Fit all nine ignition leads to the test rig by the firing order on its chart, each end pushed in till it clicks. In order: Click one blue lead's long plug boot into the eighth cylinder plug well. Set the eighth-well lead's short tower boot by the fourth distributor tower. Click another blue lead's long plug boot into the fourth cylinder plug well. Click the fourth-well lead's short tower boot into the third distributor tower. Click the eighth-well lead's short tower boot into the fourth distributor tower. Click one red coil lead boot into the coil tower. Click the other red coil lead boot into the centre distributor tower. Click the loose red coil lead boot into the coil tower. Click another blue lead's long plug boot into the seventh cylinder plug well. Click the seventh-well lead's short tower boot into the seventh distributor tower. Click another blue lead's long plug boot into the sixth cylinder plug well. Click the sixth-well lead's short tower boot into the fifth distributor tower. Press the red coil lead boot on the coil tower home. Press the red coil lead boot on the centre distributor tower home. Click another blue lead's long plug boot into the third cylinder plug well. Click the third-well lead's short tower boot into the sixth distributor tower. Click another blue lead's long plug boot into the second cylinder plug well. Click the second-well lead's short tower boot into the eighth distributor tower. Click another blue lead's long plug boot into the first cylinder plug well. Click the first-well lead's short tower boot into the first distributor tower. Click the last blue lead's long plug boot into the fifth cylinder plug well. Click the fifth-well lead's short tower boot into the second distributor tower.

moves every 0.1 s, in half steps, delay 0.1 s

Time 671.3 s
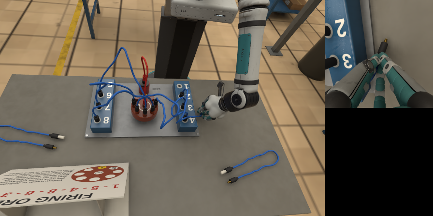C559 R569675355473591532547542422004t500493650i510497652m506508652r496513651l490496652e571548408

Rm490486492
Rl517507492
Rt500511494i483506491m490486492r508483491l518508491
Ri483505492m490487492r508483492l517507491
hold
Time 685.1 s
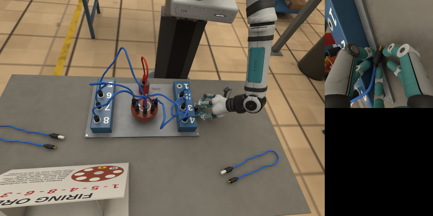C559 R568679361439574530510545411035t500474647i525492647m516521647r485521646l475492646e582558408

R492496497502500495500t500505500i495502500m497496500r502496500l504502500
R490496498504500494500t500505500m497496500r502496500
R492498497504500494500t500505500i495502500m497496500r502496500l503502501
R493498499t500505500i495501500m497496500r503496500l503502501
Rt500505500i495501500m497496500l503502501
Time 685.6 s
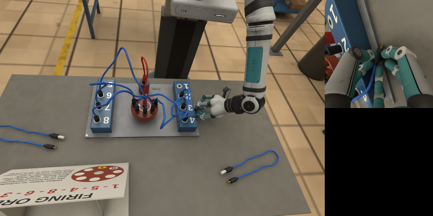C559 R567679360443575532512546412022t500482647i519494647m512516647r489516647l483493646e580557407

R498492501501498493500t500505500i494502500m497496500r503496500l498500501
R502486499503496488500t500505500i494502500m496496500r503495500l498500500
R503480501501496484500t500506500i494502500m496496500
R504478500498496483500t500500499i494502499m496495499r503494499
R509472500497498481500i494502499m497495499r503494499
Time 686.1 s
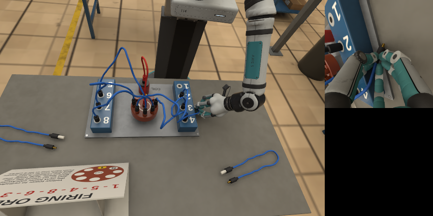C559 R567675359450581531520545413010t500488647i511496648m507510647r492512648l482494647e578551408

R512464501495500480500i493502501m497495499r504494499
R511460499492500479500i492503501m496494501r504494499
R509464500492500479500i491504499m496493501r505493501
R505478502i491504497m495492499r506492500
R501492502498500496500m495492497r507491497
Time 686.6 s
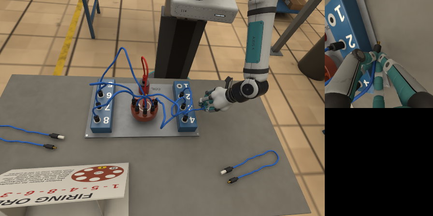C559 R571667359464590526527536411008t500485647i508496651m505508651r492509651l481492647e574540412

Ri494504497r507492496l502502499
Rt500508496i484507491m490486491r512486490l511506494
Rt500502500i495504497m496495497r506495497l502503499
Rt500505500i494505497m495493496r505496498l502503500
Ri498503499l499503500
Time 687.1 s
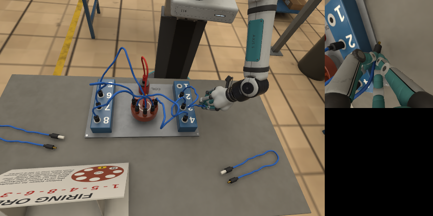C559 R571667359464590526527536411006t500486647i505497650m505508651r493507652l481491647e574539413

Rt500506500
Rt500507499l500503499
Rt500506498i495503498r505495497l502503499
Rt500509494i486505493m490486492r511488492l510505495
Rm490485492
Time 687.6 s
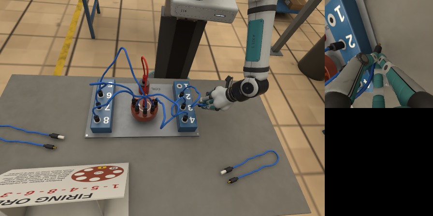C559 R571667359464590526527536411004t500488648i506498650m506509652r495505651l482491647e574539413

Rt500509495l509506496
hold
hold
hold
hold
hold
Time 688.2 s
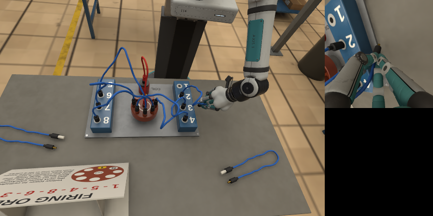C559 R571667359464590526527536411003t500488648i506497650m505508652r495504650l483491647e574539413

hold
R502476499489512501500
R507452496477528502500
R510434497467538505500
R509426496462544505500
R507422492462548505500
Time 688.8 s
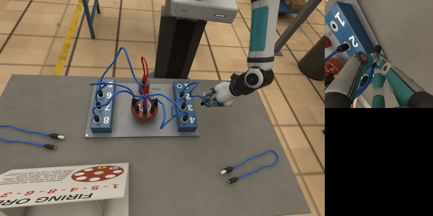C559 R573657358467593516505518402003t500488648i506497650m505508652r495504650l483491647e573527421

R503424492464552504500
R498426492467558501500
R495426489470564497500
R492426488472566494500
R488428488474566493500
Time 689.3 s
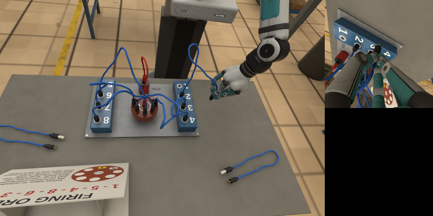C559 R574636354470595502452487413003t500488648i506497650m506508652r495504650l483491647e569514432

R482430491474566493500
R479430494473564491500
R470432497478564486500
R462436501480564481500
R453440503480564477500
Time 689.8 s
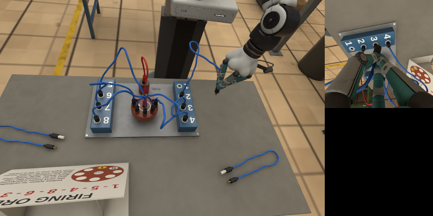C559 R568618352480598495410480462003t500488648i506497650m506508652r495504650l483491647e562505443

R447442506480564477500
R444442508481564476500
R443446510481562474500
R442452513481562474500
R439456517483564475500
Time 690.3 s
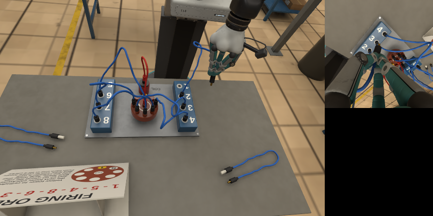C559 R554603353498598483403502524003t500488648i506497650m506508652r496504650l483491647e553498458

R432462520491566478500
R426470523500566478500
R422478527505566478500
R417484532506566477500
R417486534506566477500
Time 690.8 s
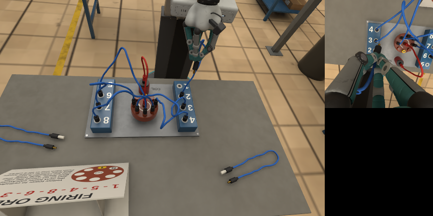C559 R535595358506597478439522576003t500488648i506497650m506508652r496504650l483492647e548495466

R417486534505566478500
R418490533506566477500
R417496530506564477500
R414502524509560478500
R412506521512556479500
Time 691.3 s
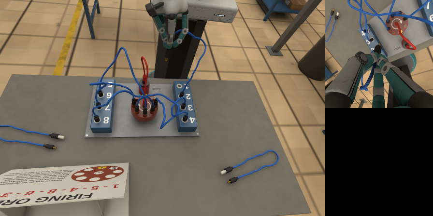C559 R512592367514596477501524597002t500488648i506497650m506508652r496504650l483492647e542496467

R412508516512554479500
R416512515512554479500
R427512514511546481500t500510495i486505493m489485491r509490493l509506495
R441508511508536485500t500509495i487505493m490486492r508490494l508506496
R466502508505522491500
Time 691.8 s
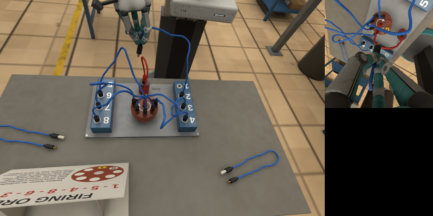C559 R490596370523595478550508587002t500488648i506497650m506508652r496503649l483492647e532500460

hold
hold
hold
hold
hold
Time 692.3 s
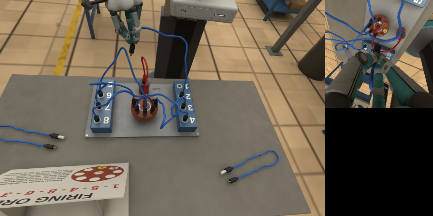C559 R488596371524595478555506583002t500488648i506497650m506508652r496504650l483492647e531500460

hold
R502500504
hold
R501498502
hold
hold
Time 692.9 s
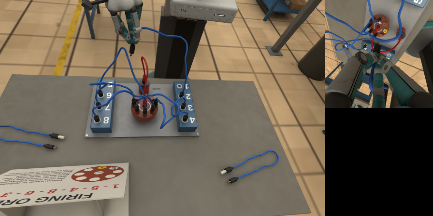C559 R488596371524595478555506583002t500488648i506497650m506508652r496504650l483492647e531500460

R504520507499500498500
R508542512
R507556510500500496500
R504558505
R501560497501500497500
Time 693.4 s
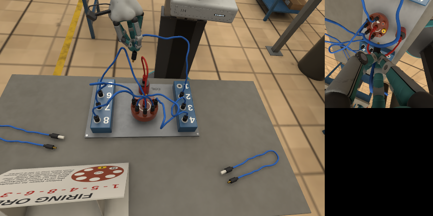C559 R489608372526594478555504583002t500488648i506497650m506508652r496504650l483492647e529502457

R500556491503498496500
R498558487
R497558486504500498500
R499556485504500498500
R503552483505498497500
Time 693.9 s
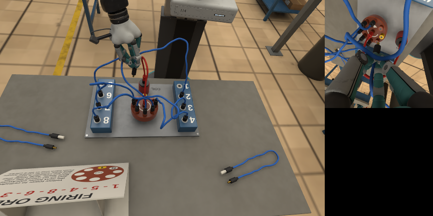C559 R489624368528594481554500584002t500488648i506497650m506508652r496504650l483492647e522509448

R505548482510498497500
R507546483512498497500
R509546482512498497500
R510546484510498497500
R510538488
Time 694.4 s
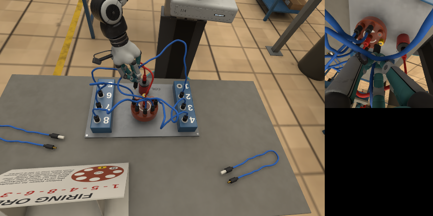C559 R490637363532595492552490585002t500488648i506497650m506508652r496504650l483492647e518518437

R505528493502500499500
R504524498
R504522498
R504512498
hold
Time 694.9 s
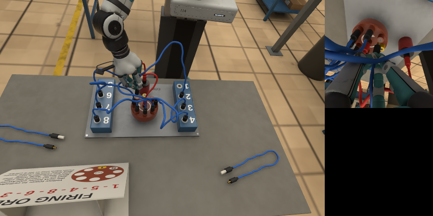C559 R491643361532594493552489585002t500488648i506497650m506508652r496504650l483492647e516522433

hold
hold
hold
hold
R502506504504500498500
R500512504507500496500
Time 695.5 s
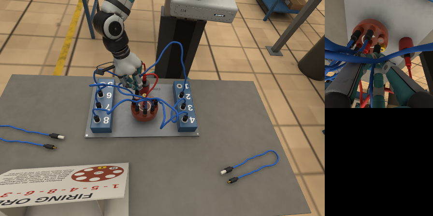C559 R492644361532594493552488584002t500488648i506497650m506508652r496504650l483492647e516523433

R499516503509500496500
R501514502509500496500
R502508504
R502502504502500499500
hold
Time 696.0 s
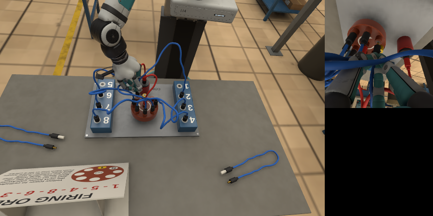C559 R491647362535594499552482583002t500488648i506497650m506508652r496504650l483492647e515526430

hold
R503500501
R502502499
R502506499
R503508501
R502508504
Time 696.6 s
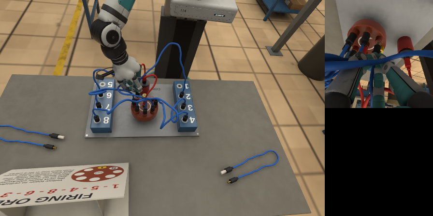C559 R492647361535594499552482583002t500488648i506497650m506508652r496504650l483492647e514527430

R502506504
hold
hold
R501506502
R501510502
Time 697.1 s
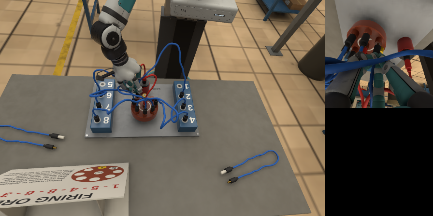C559 R492648361535594499552482583002t500488648i506497650m506508652r496504650l483492647e514528429

R501512502
R502510504
R502508504
hold
hold
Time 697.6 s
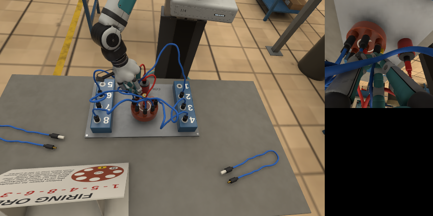C559 R491650361535594499552482583002t500488648i506497650m506508652r496504650l483492647e514528429

hold
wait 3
R502510504
R504514505
R504516505
R504518503
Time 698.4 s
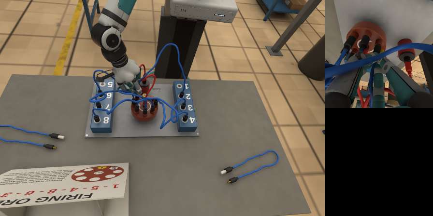C559 R491650361535594498552482583002t500488648i506497650m506509652r496504650l483492647e514529429

R504518503
hold
hold
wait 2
R504506503
R504502503
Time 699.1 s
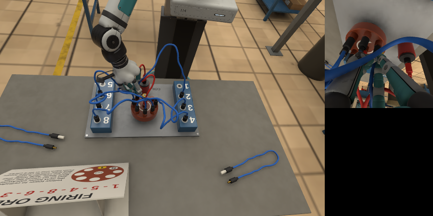C559 R491651361535594498552482583002t500488648i506497650m506509652r496504650l483492647e514529428

R504500503
R504496505
hold
R502496504
hold
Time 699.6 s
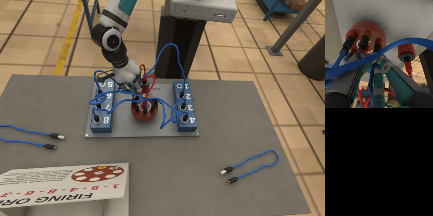C559 R492651361535594499552482583003t500488648i506497650m506509652r496504650l483492647e514528429

hold
R501502502
R501506502
R501508502
R503510501
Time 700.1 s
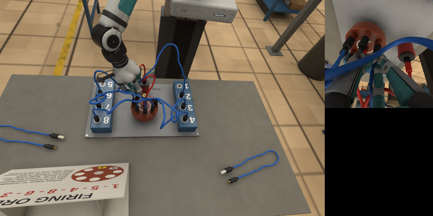C559 R491651361535594499552482583002t500488648i506497650m506509652r496504650l483492647e514529429

R503514501
R501516502
R501516502
hold
hold
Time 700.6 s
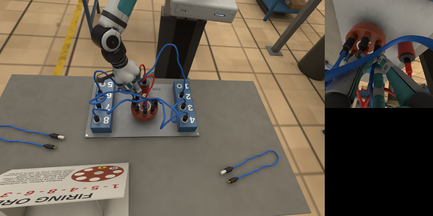C559 R491651361535594498552482584003t500488648i506497650m506509652r496504650l483492647e513529428

R504510503
R504506503
R504504503
R504500503
R504496503
R503492501
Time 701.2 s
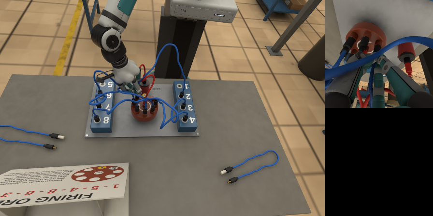C559 R491651361535594499552482583003t500488648i506497650m506509652r496504650l483492647e514529429

hold
hold
hold
Ri487505493r508490494l508505496
Rt500504497i493503496m493491495r504496497l505504497
Rt500495499i506499498m501502497r496506499l500502499
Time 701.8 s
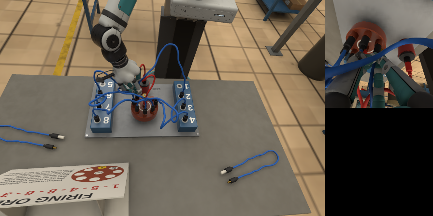C559 R491650361535594499552481583003t500488648i506498650m506509652r496504650l483492647e514528429

Rt500490499i517495499m508511497r492512498l496501500
Rt500489499i516495497m507509494r489516497l495501500
Rt500491500m505507496r488516497
R502500504t500494500r491514497l498500500
Rr494509498
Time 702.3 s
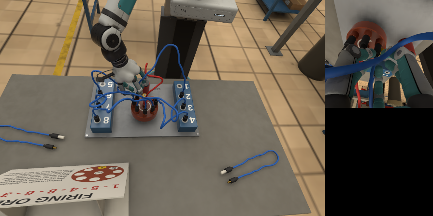C559 R491650361535594499552482583030t500476646i520493647m513518647r486519646l478493647e514528429

R501498502i501500500
R498488505t500505498i492503497m495493497r502497499l508502497
R495476507t500516493i479507489m488483489r512484493l520506489
R490470512497500499500t500524486i468510477m481473477r520473483l531510477
R486468518t500522486i471509477m483476477r519474481l530510476
